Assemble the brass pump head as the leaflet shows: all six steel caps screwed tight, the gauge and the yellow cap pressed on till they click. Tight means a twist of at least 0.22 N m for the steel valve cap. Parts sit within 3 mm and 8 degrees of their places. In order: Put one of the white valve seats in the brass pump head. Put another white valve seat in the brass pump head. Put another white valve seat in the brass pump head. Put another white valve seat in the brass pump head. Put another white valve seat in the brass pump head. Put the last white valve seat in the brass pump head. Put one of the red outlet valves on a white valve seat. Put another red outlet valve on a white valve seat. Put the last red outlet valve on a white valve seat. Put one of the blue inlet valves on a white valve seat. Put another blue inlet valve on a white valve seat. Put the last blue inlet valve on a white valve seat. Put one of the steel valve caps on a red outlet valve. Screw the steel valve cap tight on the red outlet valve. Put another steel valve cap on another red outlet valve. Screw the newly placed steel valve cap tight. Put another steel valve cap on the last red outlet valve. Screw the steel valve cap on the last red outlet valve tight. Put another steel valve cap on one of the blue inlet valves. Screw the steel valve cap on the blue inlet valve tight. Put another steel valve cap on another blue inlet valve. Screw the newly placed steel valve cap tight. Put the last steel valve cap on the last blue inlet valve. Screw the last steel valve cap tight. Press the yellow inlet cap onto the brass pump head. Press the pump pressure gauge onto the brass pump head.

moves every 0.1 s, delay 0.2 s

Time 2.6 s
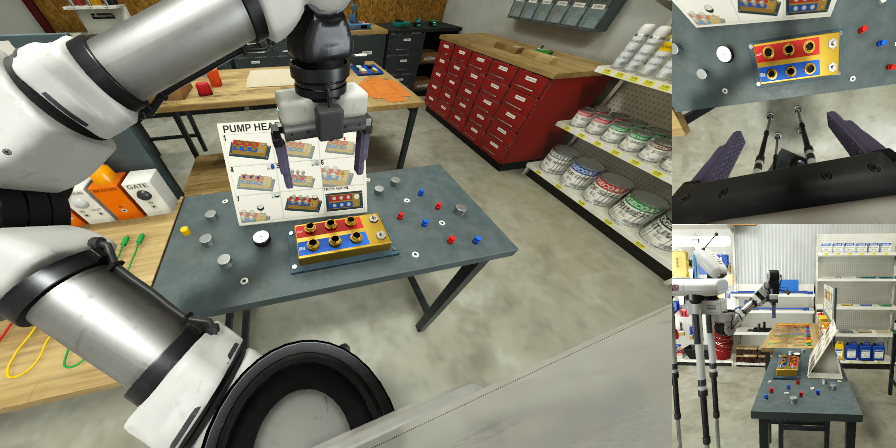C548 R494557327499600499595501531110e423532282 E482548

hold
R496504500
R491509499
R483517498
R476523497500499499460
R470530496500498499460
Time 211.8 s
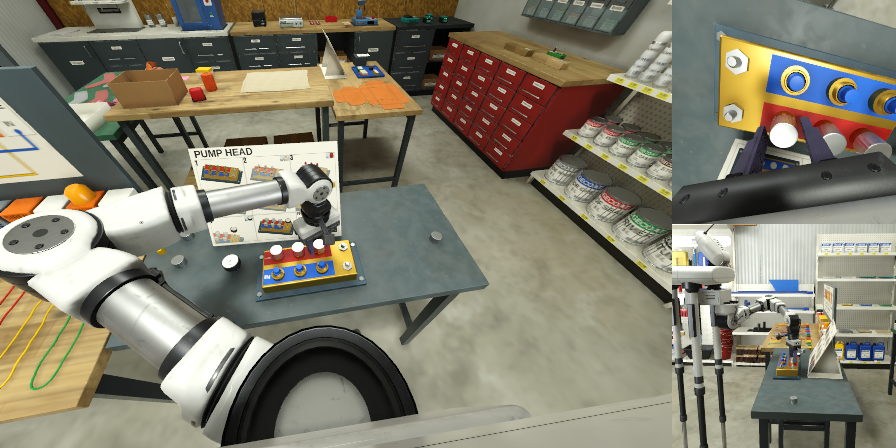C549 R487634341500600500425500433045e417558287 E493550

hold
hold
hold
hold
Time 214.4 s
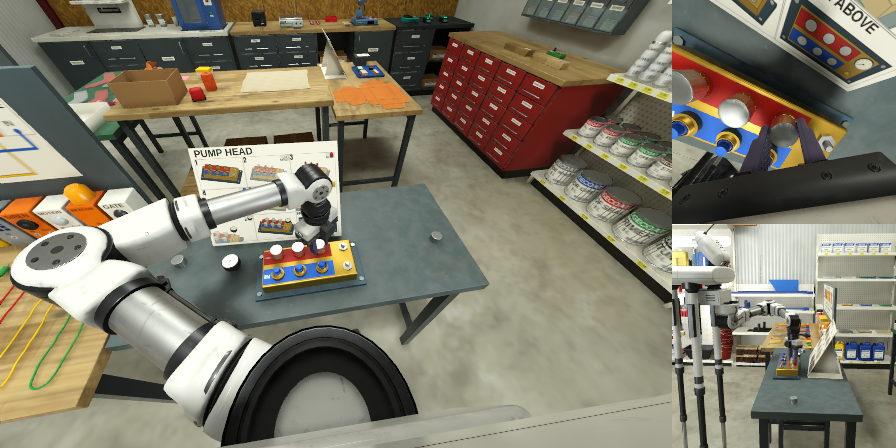C549 R487634341500600499572500570033e416566287 E493550

R500500500501511500500
R500500500500511500500
R500500500500510500500
R500500500500510500500
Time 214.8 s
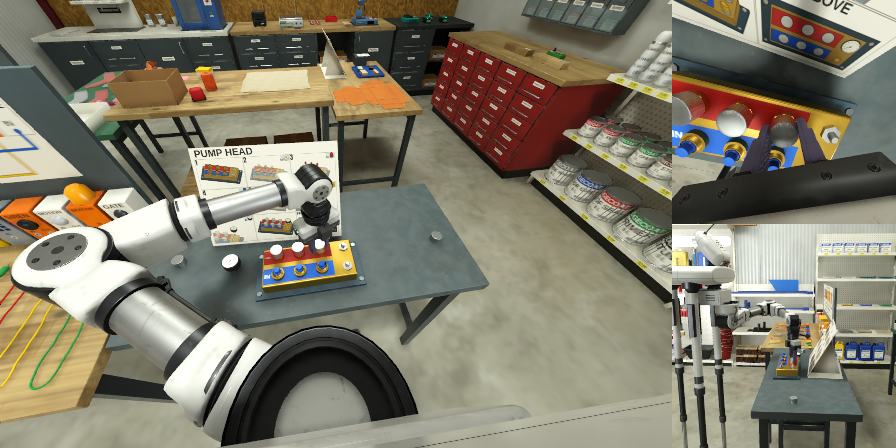C549 R487634341500600500583500556033e415566287 E493550

R500500500500511500500
R500500500500511500500
R500500500500510500500
R500500500500508500500
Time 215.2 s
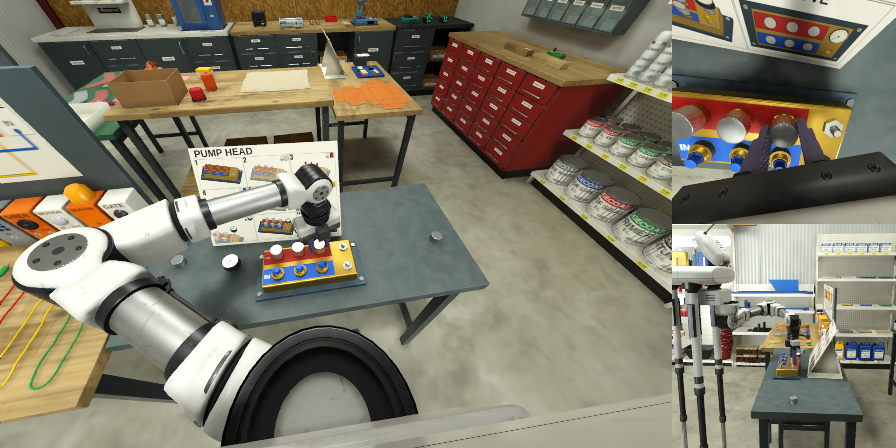C549 R487634341500600500590500544033e415566287 E493550

R500500500500506500500
R500500500500505500500
R500500500500505500500
R500500500500505500500
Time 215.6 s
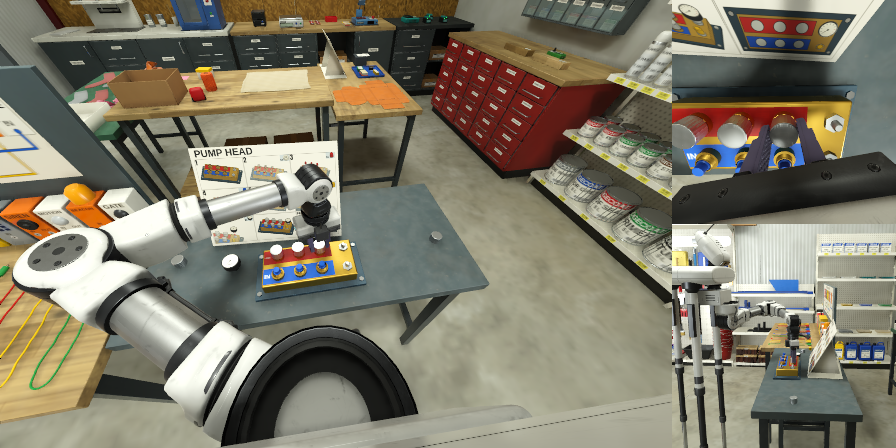C549 R487634341500600500594500535033e415566287 E493550

R500500499500505500500
R500500499500505500500
R500500500500505500500
R500500500500504500500
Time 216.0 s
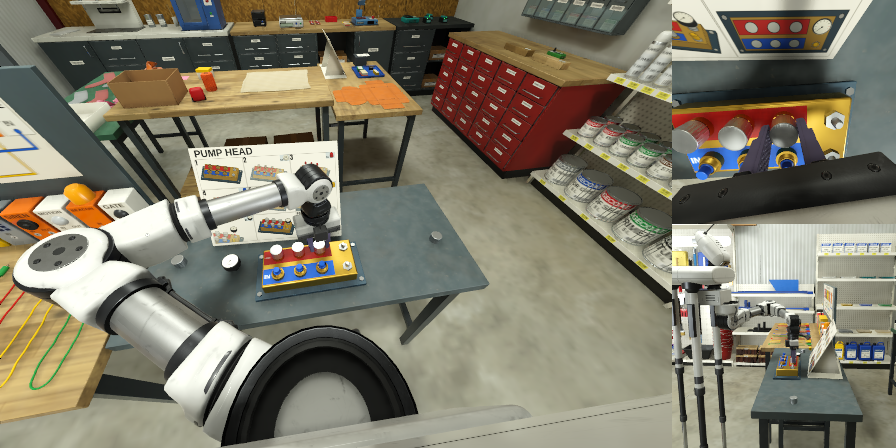C549 R487634341500600500595500530033e415566287 E493550

R500500500500504500500
R500500500500504500500
R500500500500505500500
R500500500500507500500
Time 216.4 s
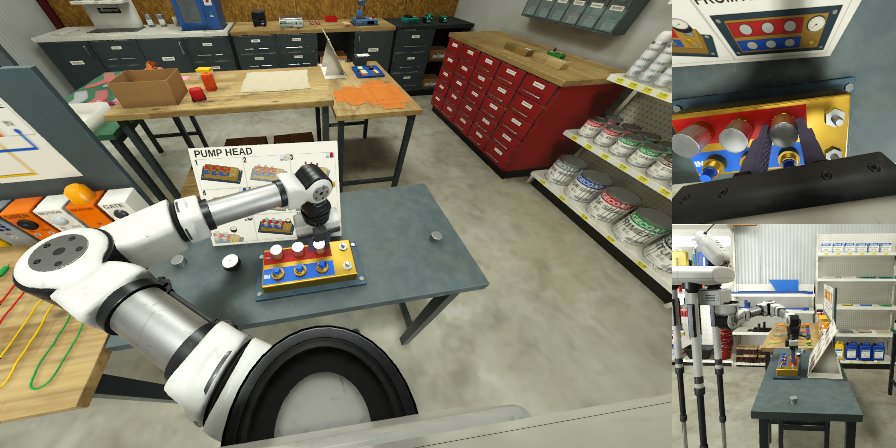C549 R487634341500600500597500525033e415566287 E493550

R500500500500509500500
R500500500500511500500
R500500500500511500500
R500500500500511500500
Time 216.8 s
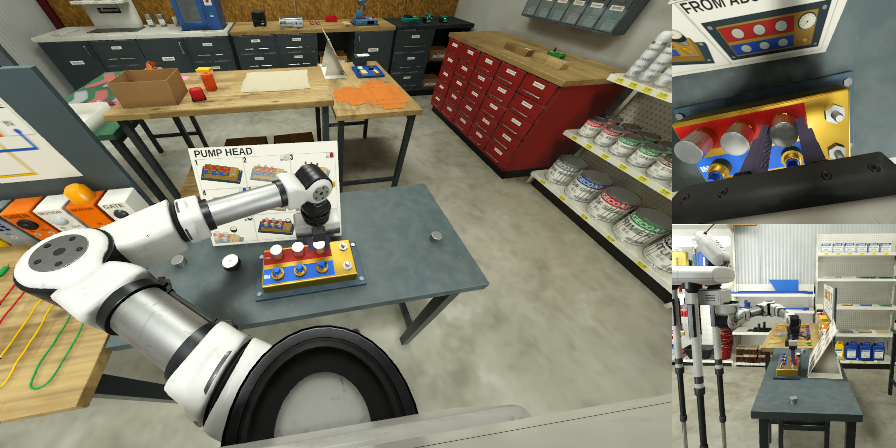C549 R487634341500600500599500514033e415567287 E493550

R500500500500511500500
R500500500500498500500
R500500500500494500500
hold
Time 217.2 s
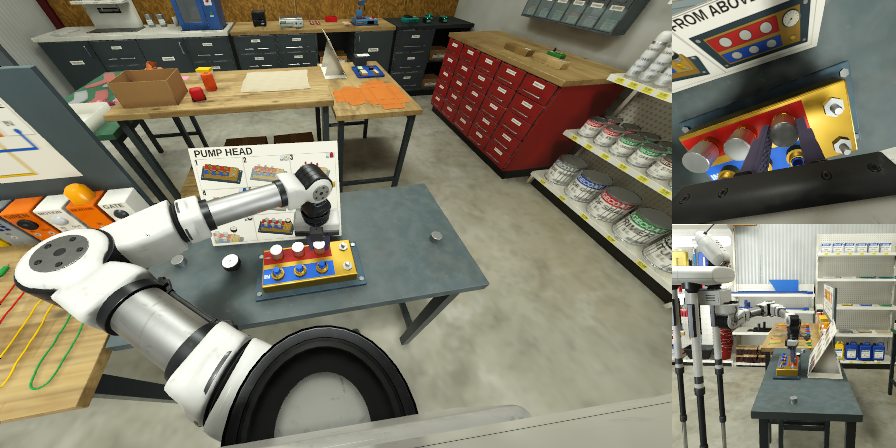C549 R487634341500600500600500502033e415567287 E493550

hold
hold
R500500500500499500514
hold
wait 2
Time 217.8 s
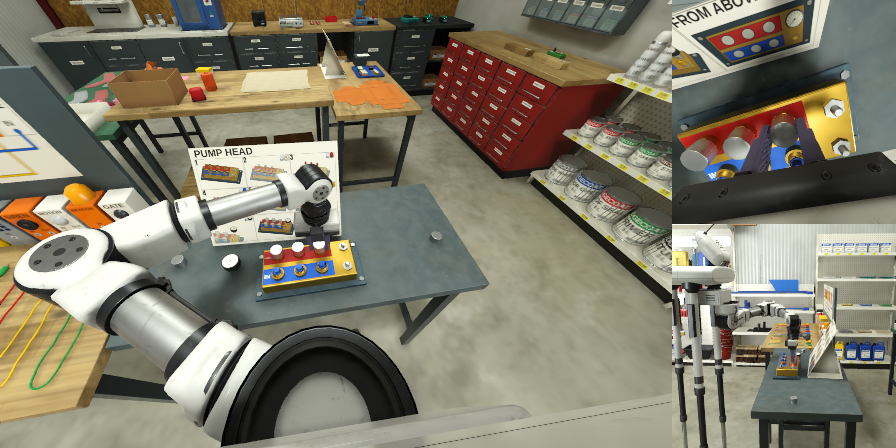C549 R487634341500600500600500507032e415567287 E493550

hold
hold
R500497500500499500504
R500490500
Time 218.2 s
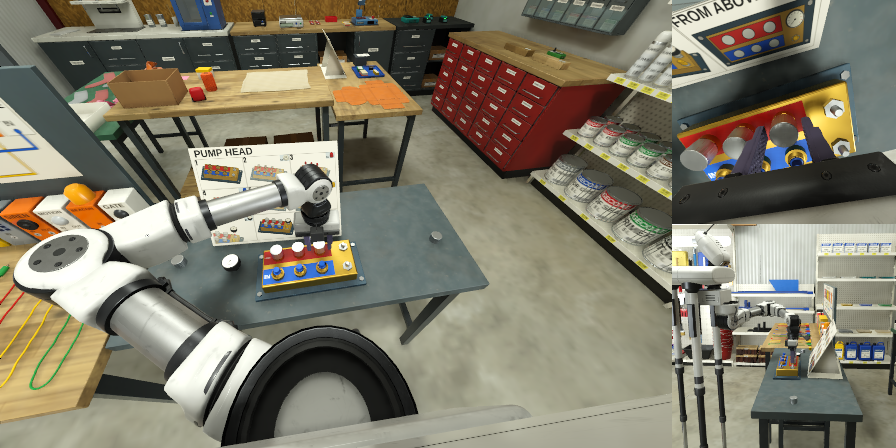C549 R487634341500600500600500507046e415567287 E493550

R504481501500497500500
R513474502500488500500
R525473505500477500500
R539482509500468500500
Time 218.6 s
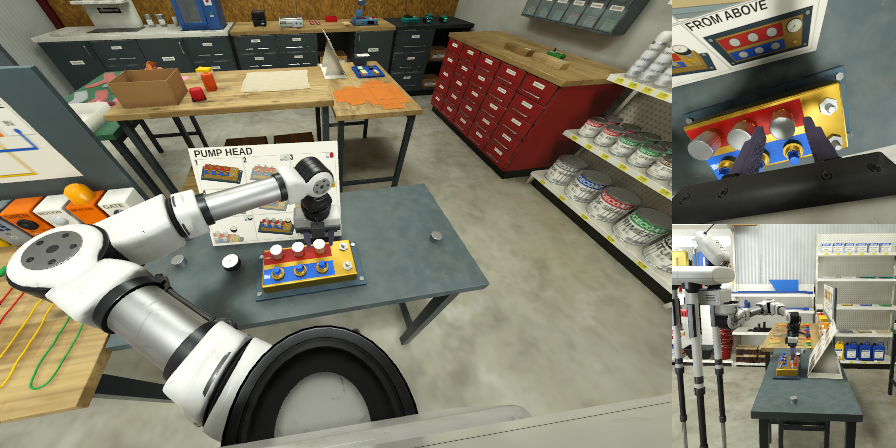C549 R489627342500600500599500515050e417563288 E493550

R549494511500463499500
R553504512500461499500
R554508512500461499500
R554509511500460499500
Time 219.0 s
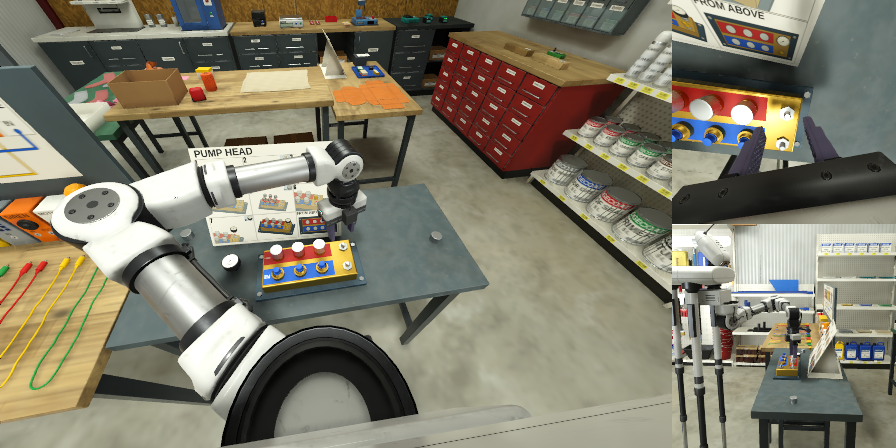C549 R508623346500600500578500562050e428557304 E493550

R553510511500460499500
R552510512500460500500
R552509512500460500500
R553509511501461499500
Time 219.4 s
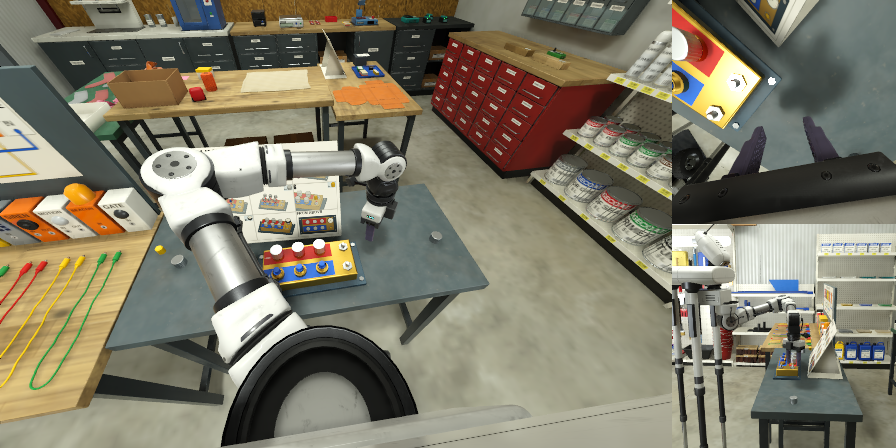C549 R530628351500600499531501595050e447555321 E493550

R553510511501461499500
R553510511500460499500
R553509512500460499500
R552509512500460499500
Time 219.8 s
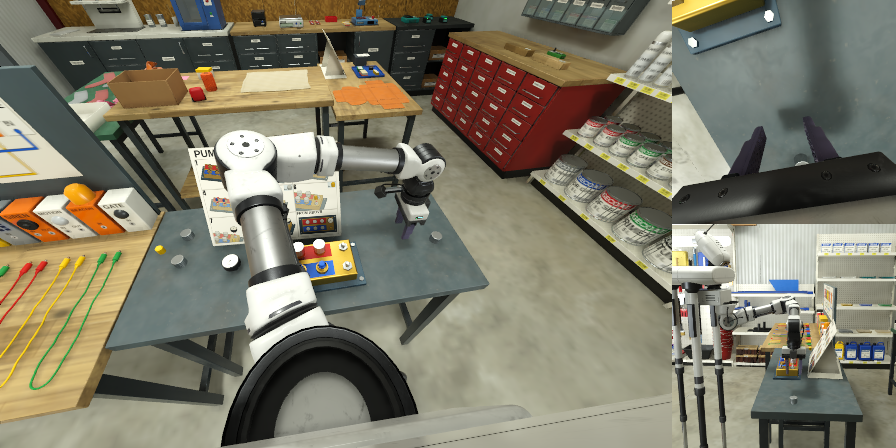C549 R553632356500600500474500597050e468556331 E493550

R551509511500462500500
R546510509501465500500
R537511508501471499500
R524512506501482499500
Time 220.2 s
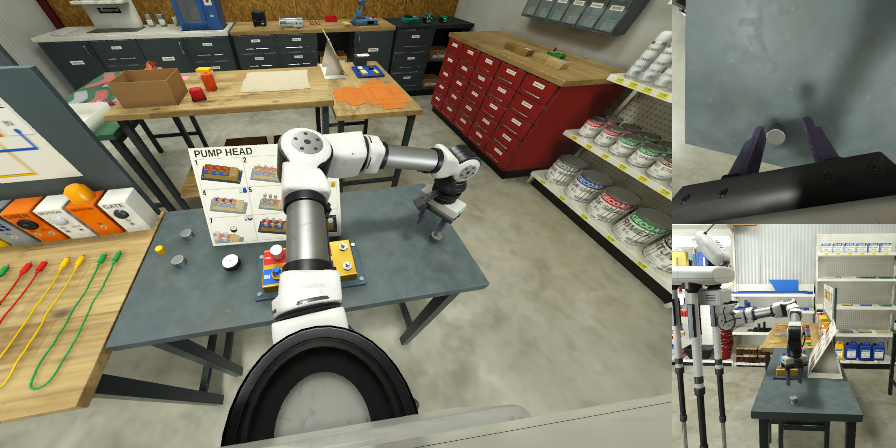C549 R574636360499600500427500568050e489558337 E493550

R513511504500492500500
R505506502
hold
hold
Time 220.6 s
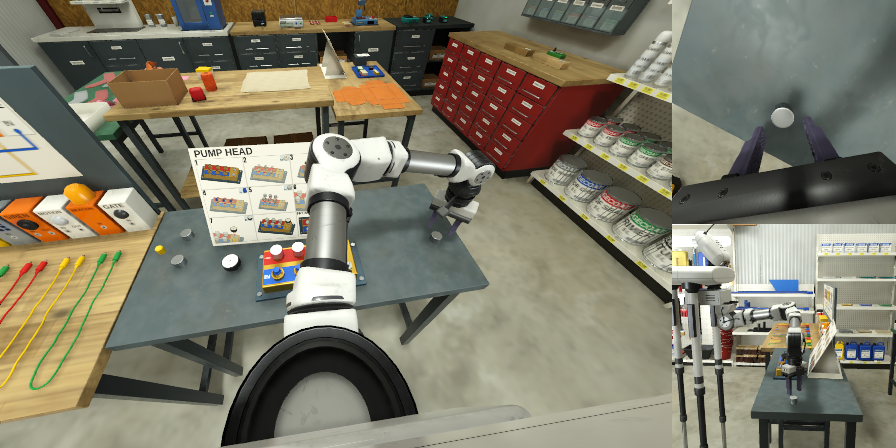C549 R581640362499600500416500555050e497561337 E493550

hold
R499504499
R498509497
R498513497
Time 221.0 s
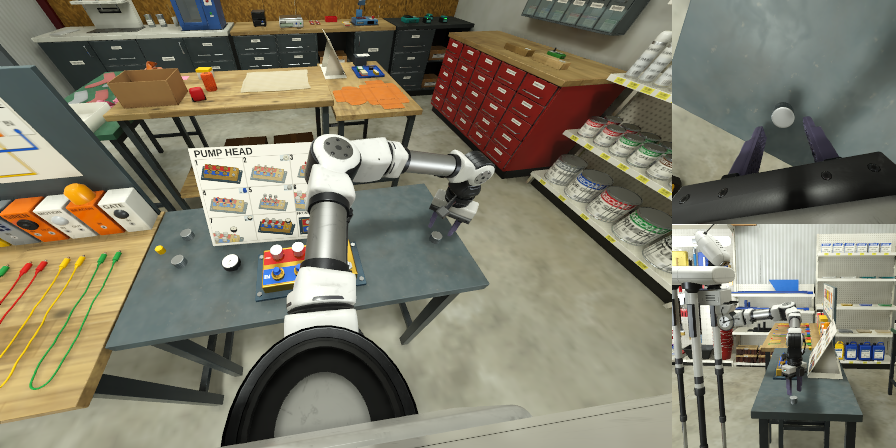C549 R581640362499600500416500555050e497561337 E493550

R498515499
R499515500
R500513500
R501510500
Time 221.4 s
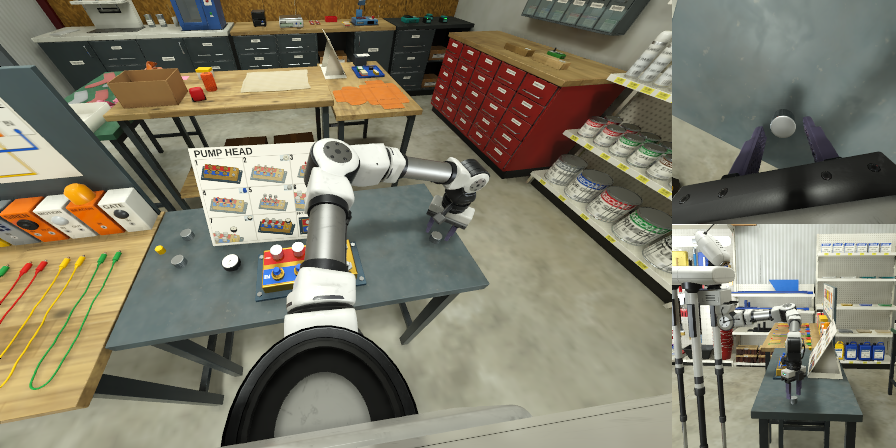C549 R580646361499600500416500555050e496564338 E493550

R500508500
hold
hold
R500500500500499500472
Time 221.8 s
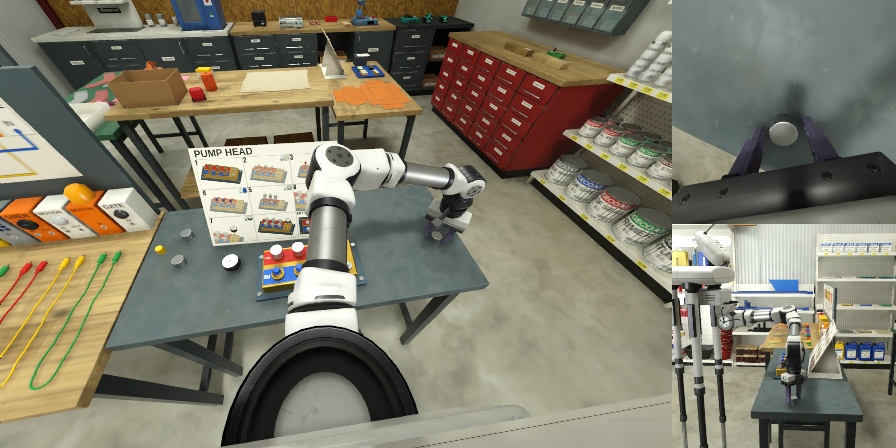C549 R580650361499600500416500555050e497566338 E493550

hold
hold
hold
hold
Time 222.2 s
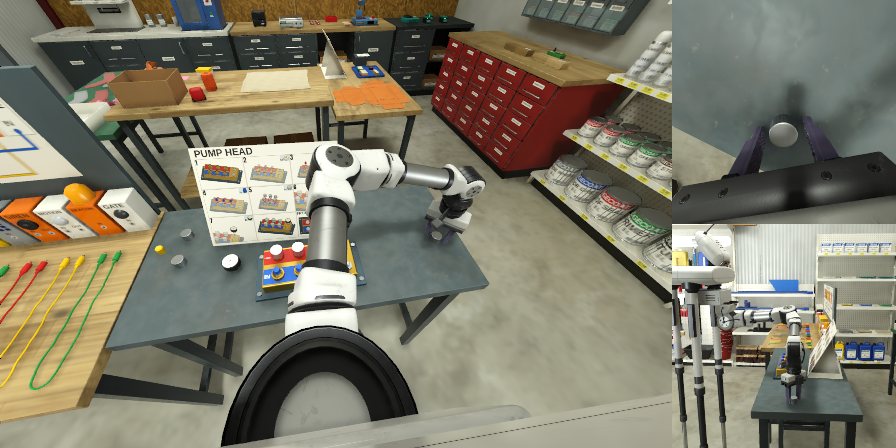C549 R580650361499600500416500554041e497566338 E493550

hold
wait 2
R500491500
R498482499500499499500
R491472497500493499500
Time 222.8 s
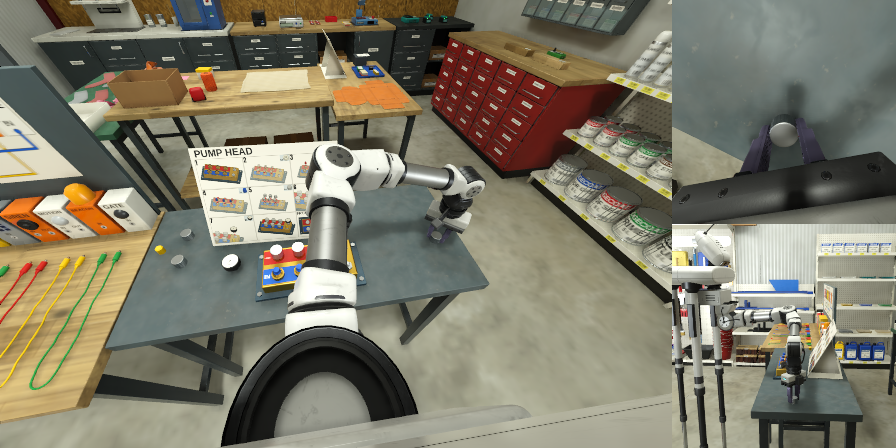C549 R580650361499600500416500554032e497565338 E493550

R483467494500485500500
R470469490500477500500
R459477486499473500500
R452485485499471500500
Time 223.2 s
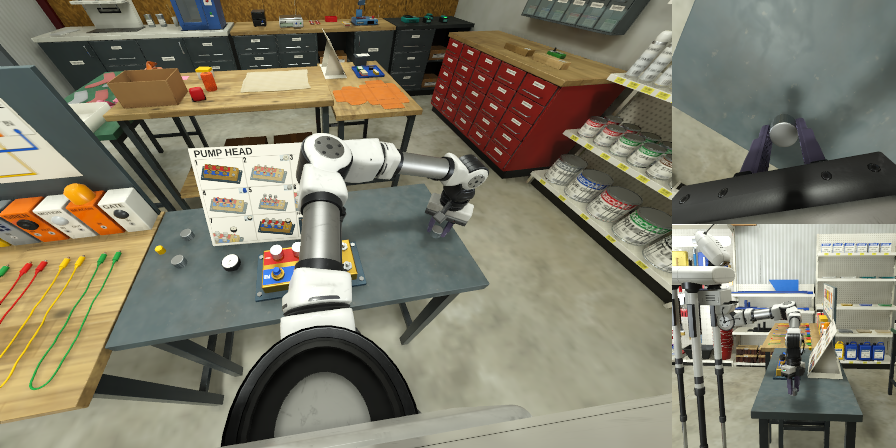C549 R575638359500600501409500541032e488556336 E493550

R450491484499470500500
R449494483499470500500e450493483
R448494482499470500500e448501481
R448494483499470500500e451497477
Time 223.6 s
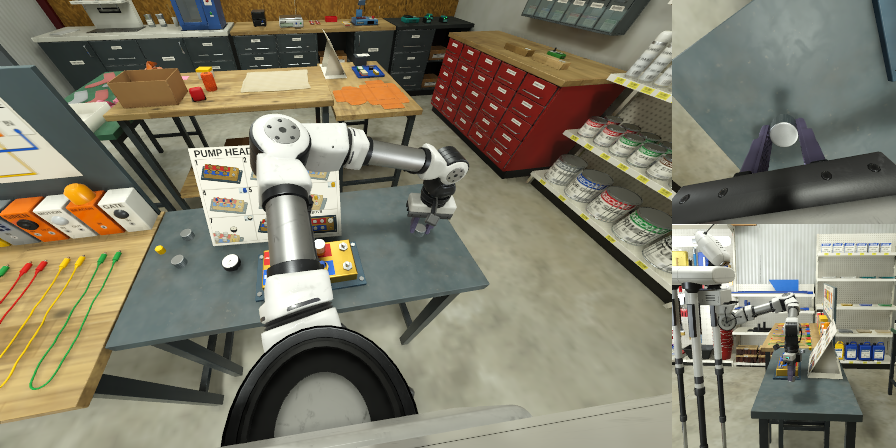C549 R555632353500600500400500499032e468549329 E493550

R448494483499470501500e452499474
R449494483500470501500e452504471
R449495484500470500500
R448495484499470500500e457494461
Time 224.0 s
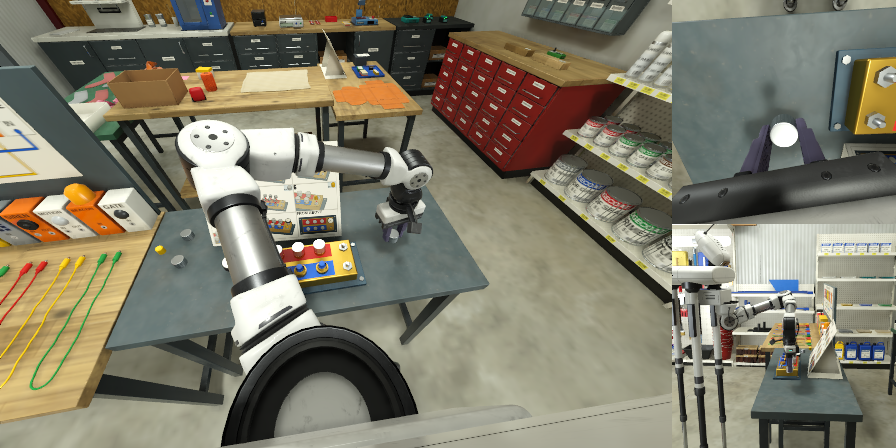C549 R533629345500600500410500456032e446549318 E493550

R448494483499470500500e456505459
R448494483499471500500e458506455
R449494483500471500500e464499451
R449494483500470501500e470493448
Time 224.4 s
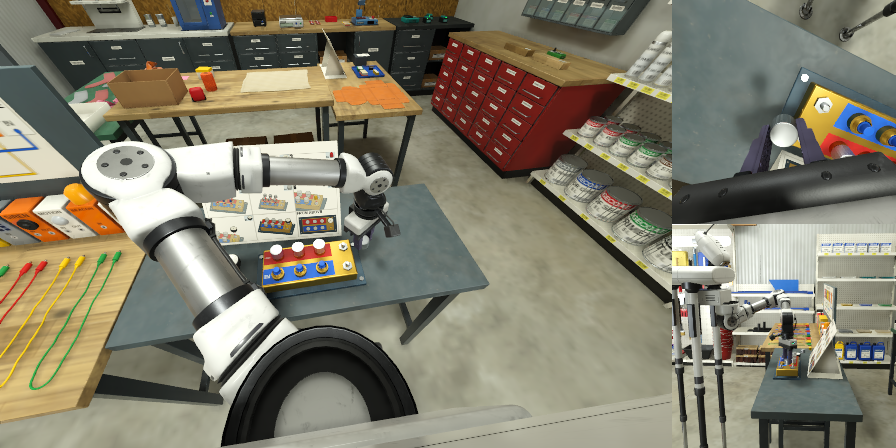C549 R512626338501600500438501422032e428550300 E493550

R449494483499470501500
R448494484499471500500
R448494483500471500500
R449494483500470500500
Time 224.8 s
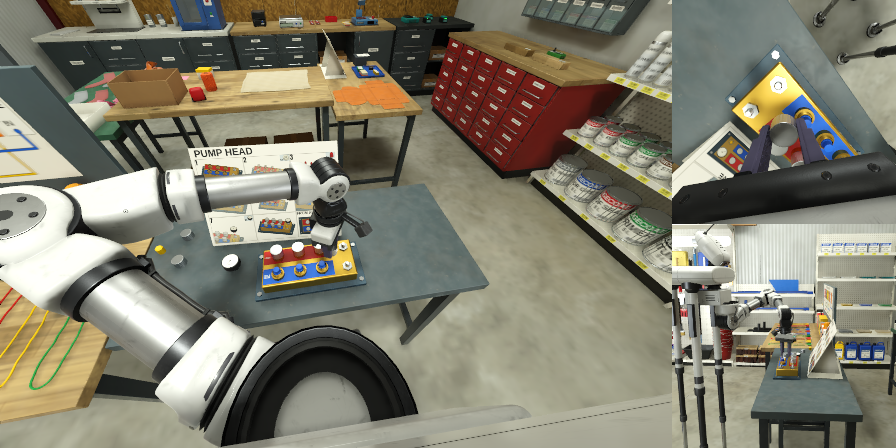C549 R490624331500600500477500403032e416547277 E493550

R450495484500471500500
R455500485499474500500
R462505487499478500500
R476511492500485501500
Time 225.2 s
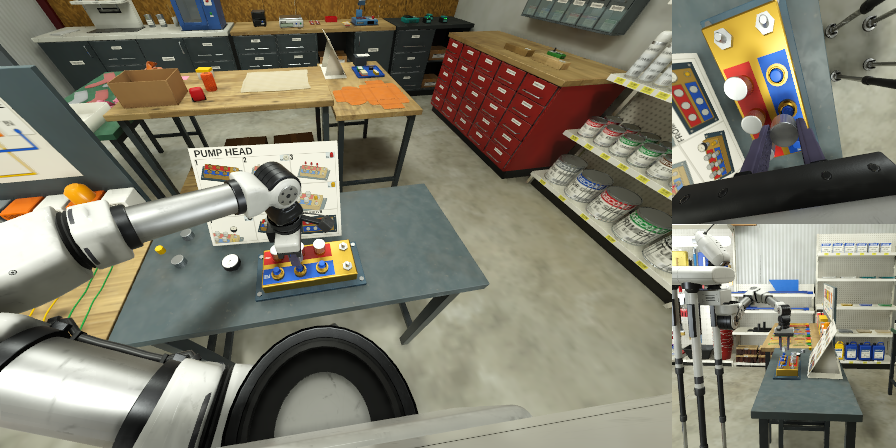C549 R468622324500600501520501402032e412544253 E493550

R489514497500493501500
R497510500
hold
R500500500500500500500
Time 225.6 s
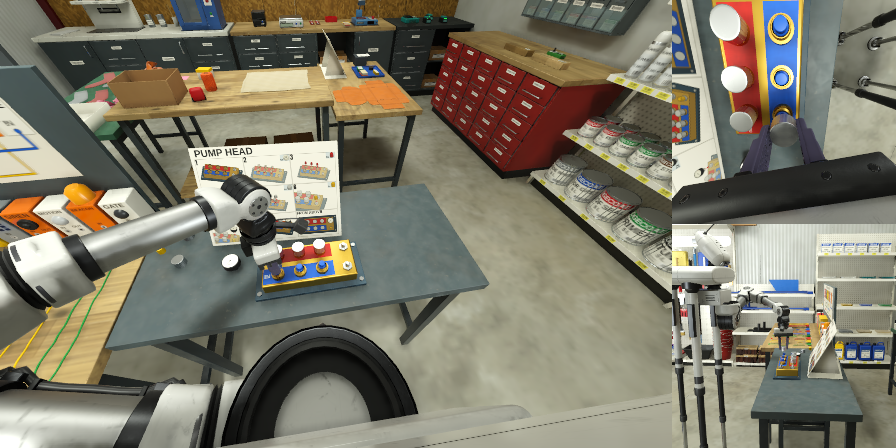C549 R460626321500600500537500407032e412545248 E493550

hold
hold
R501501501
R501503501
R501507501e497507503
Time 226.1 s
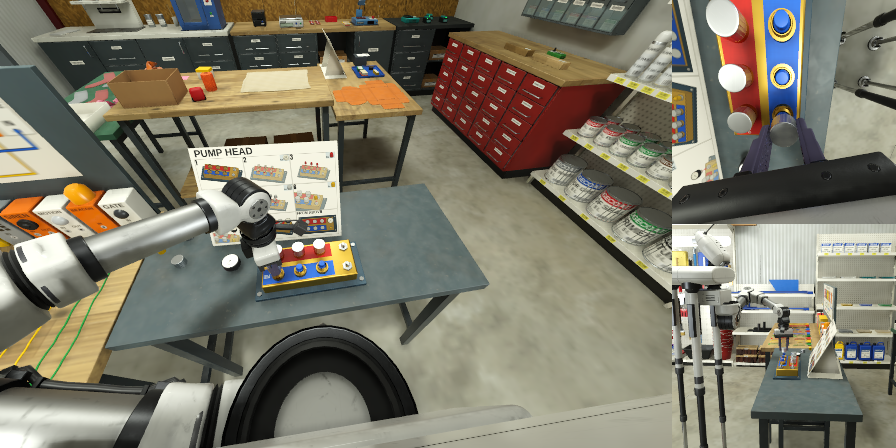C549 R460627321500600500538500407032e412545248 E493550

R501510501
R500512500
R500511500500502500500
R500508500500512500500
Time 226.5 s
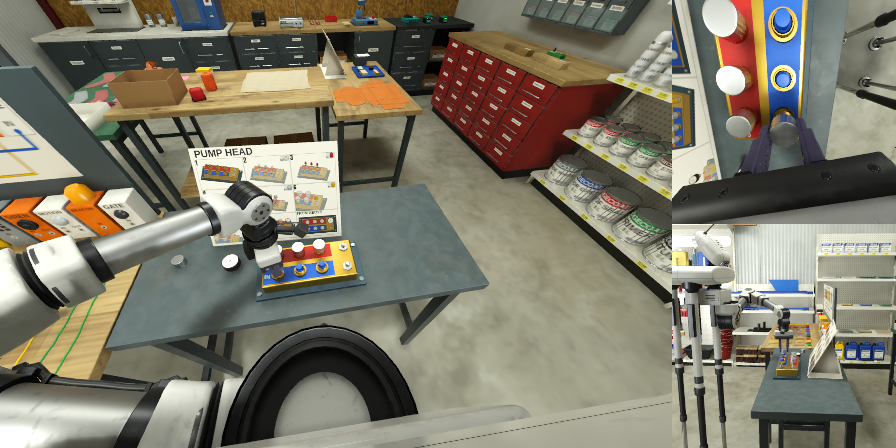C549 R460630322500600500537500407032e411548250 E493550

R500505500500525500500
R500502499500541500500
R501502499500554500500
R501502499500560501500
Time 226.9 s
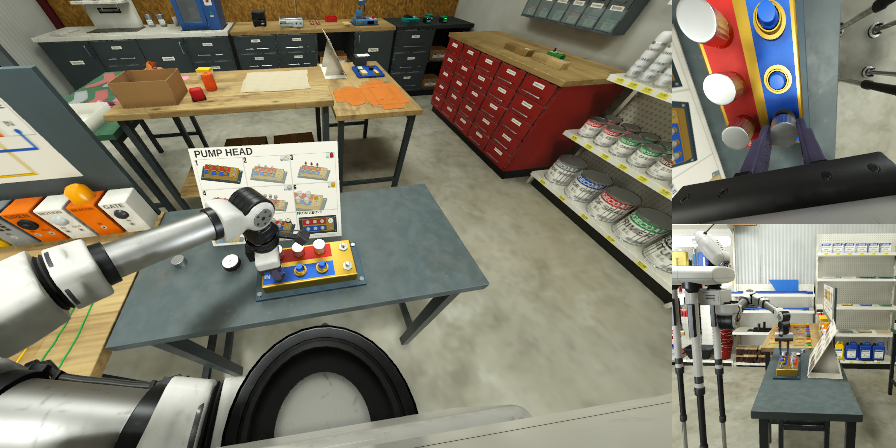C549 R460633322500600500513500401033e410551250 E493550

R501502499500562501500
R501502499500562501500
R501502499500561500500e497513498
R501502499500561501500
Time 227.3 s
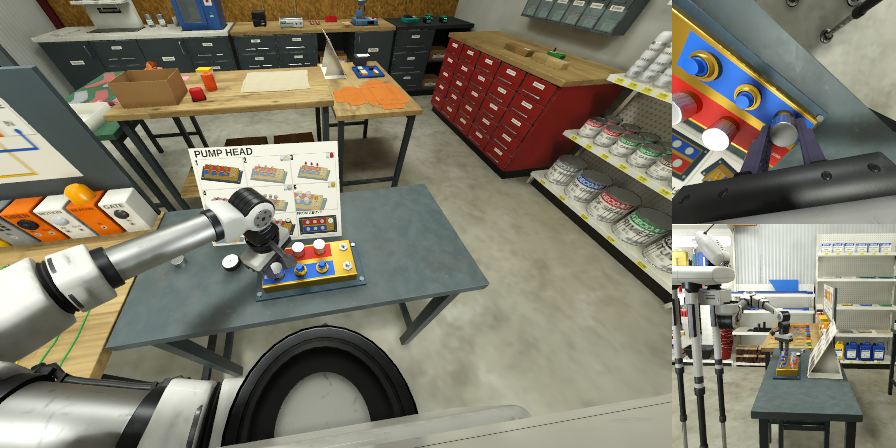C549 R460633322500600500433500426033e409554250 E493550

R501502499500562501500
R501502499500562501500
R500502499500561501500
R500502499500561501500
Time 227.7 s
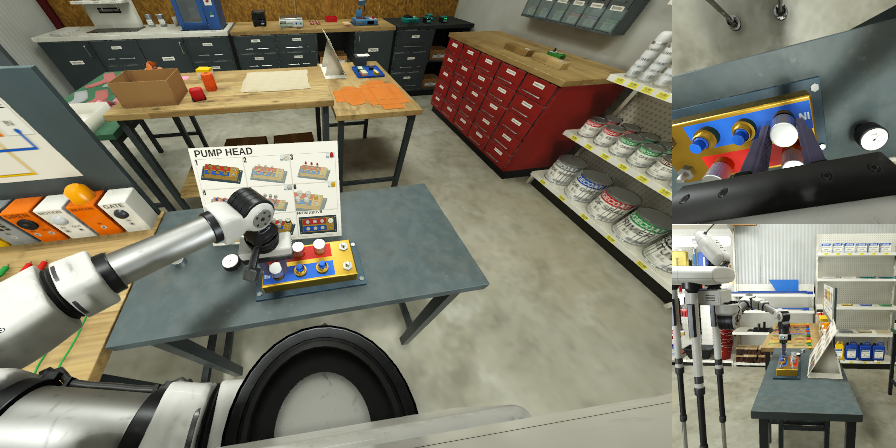C549 R460633322500600500400500506032e408558249 E493550

R500502499500561501500
R500502499500561501500
R500502499500562502500
R500502499501562502500
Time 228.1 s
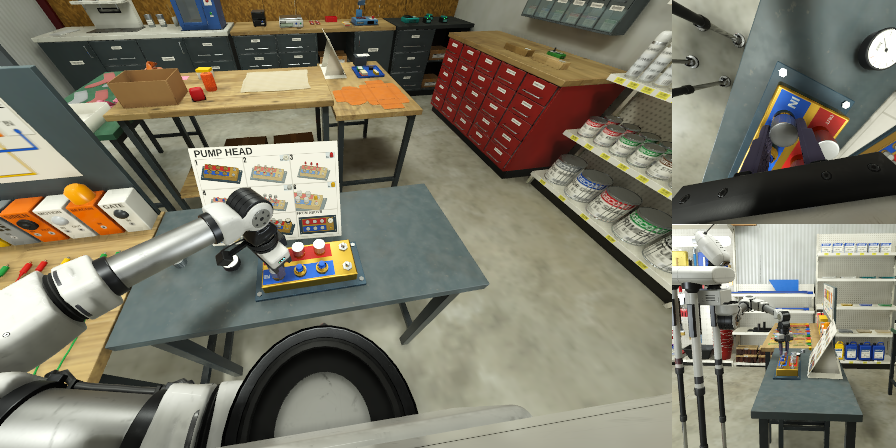C549 R460633322501600500442501581032e407561249 E493550

R500502499501561501500e499510499
R500502499501561501500
R500502499501562501500
R500502499500562501500
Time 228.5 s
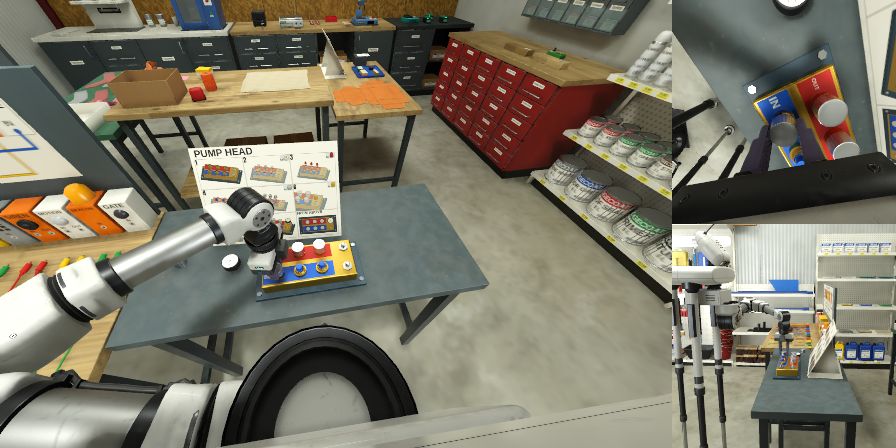C549 R460633322500600500527500596033e407564249 E493550

R500502499500561501500
R500502499500561501500
R500502499500559501512
R500502499500549501500
